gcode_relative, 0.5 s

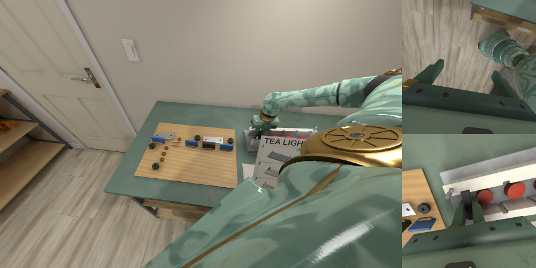R 288 -569 929, 0 0 -100, -63 -78 0, 15. L 344 290 1197, 0 0 -100, -70 -72 0, 110. Base. Head -37 49. Camera 100 -47 1464, 53 -40 -75, -60 -80 0

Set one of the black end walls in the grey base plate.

T1 G91 G1 X0.0 Y0.0 Z-5.0 A0.0 B0.0 C0.0 S28.9
